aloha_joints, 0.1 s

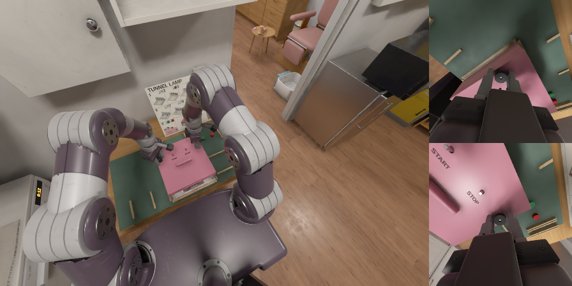R joints -5 26 33 93 -2 28 -62, 442 -157 138, 0 -1 -100, 93 -36 0, 33. L joints -21 30 30 88 0 32 64, 441 45 137, -1 0 -100, 69 -72 -1, 33. Torso joints 837. Base. Camera 6 -32 830, 48 -25 -84, -45 -89 0
[-0.361, 0.531, 0.531, 1.531, 0.002, 0.555, 1.121, 0.35, -0.092, 0.449, 0.585, 1.618, -0.028, 0.491, -1.090, 0.35, 0.837, 0.000, 0.000, 0.000]

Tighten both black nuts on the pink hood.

[-0.360, 0.531, 0.531, 1.531, 0.009, 0.555, 1.596, 0.35, -0.091, 0.448, 0.584, 1.624, -0.026, 0.480, -1.573, 0.35, 0.837, 0.000, 0.000, 0.000]
